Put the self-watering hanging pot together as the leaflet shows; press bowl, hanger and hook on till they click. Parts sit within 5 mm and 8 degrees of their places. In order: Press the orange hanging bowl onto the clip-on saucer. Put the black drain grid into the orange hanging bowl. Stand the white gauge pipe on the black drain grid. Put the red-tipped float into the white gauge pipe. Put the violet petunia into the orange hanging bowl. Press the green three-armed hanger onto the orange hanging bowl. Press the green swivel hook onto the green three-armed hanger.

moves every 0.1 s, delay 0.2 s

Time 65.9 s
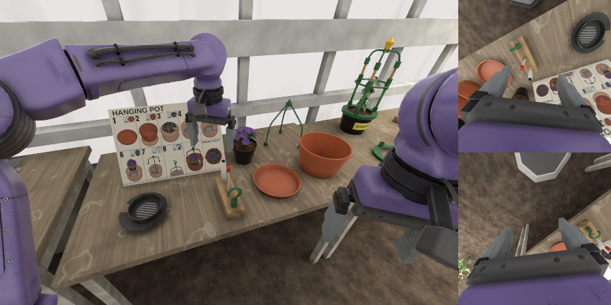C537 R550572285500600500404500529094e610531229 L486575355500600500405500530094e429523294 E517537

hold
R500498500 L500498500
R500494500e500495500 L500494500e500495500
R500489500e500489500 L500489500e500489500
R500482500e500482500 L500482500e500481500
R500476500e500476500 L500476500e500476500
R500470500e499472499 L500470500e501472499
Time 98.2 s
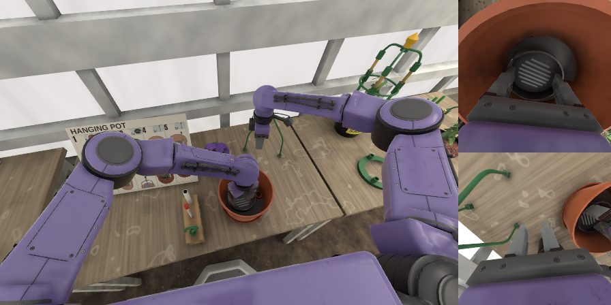C554 R528648366501600495491495401031e584567313 L510675319501600500587500549077e443575297 E490554

hold
R500500500500500500512 L500501500500500500490
L500501500500500500490
L500500500500500500495
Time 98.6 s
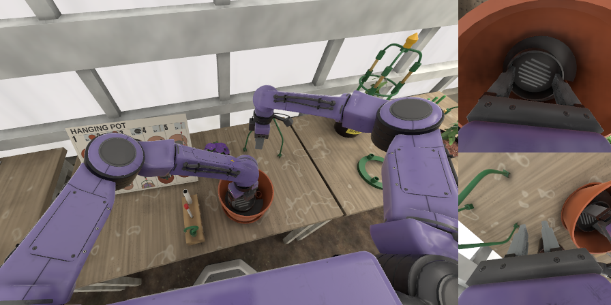C554 R528648366501600495491495401043e584567313 L510676319500600500587500549067e443575297 E490554

hold
hold
hold
L500498500
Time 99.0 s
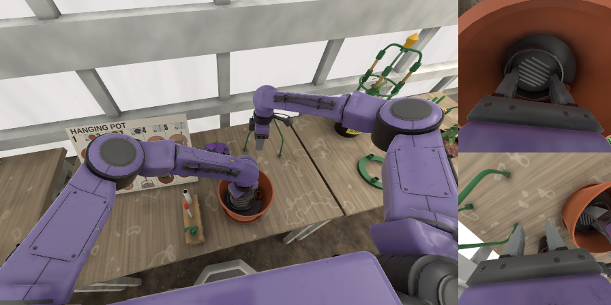C554 R528648366501600495491495401043e584567313 L510676319500600500587500549062e443575297 E490554

L500490500
L500478500e493486500
L500461500e489477500
L498447500e486468499
L495437499500499500500e482461497
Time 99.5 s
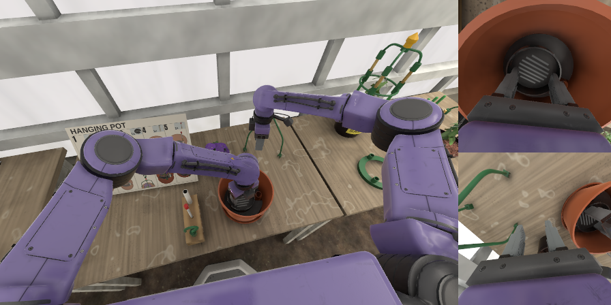C554 R528648366501600495491495401043e584567313 L510670319500600500587500549062e442571297 E490554

L488435498499498500500
L472443494499495499500
R498500499 L455454491499492499500
R491499493500501500500 L441467488499489498500e440469483
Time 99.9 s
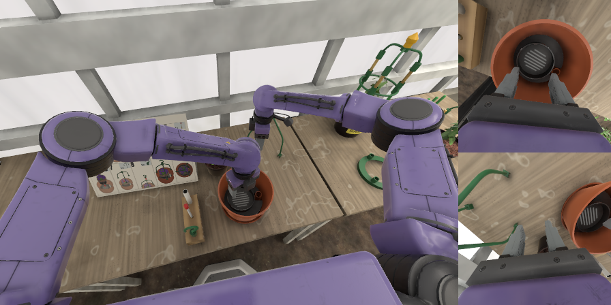C554 R528648366501600495491495401043e584567313 L507650319501600500586499551062e434558296 E490554

R481498486500503500500 L434475487498487498500e435475478
R469496476501505500500 L431483486498486498500e434482474
R459495469501506500500 L430488485498486499500e435487469
R453494463501507500500 L429495484498487499500
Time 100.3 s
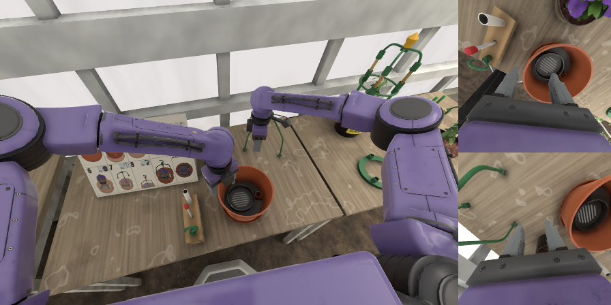C554 R523648363501600495488495401043e583566314 L487640315504600499578498562062e414548289 E490554

R449494461501507500500 L429500484498487499500
R448494460501508500500 L428504485498486498500
R448495460501508500500e470489505 L428507485499486498500e442508452
R448495459501508500500e468490505 L428509486499486498500e445514448
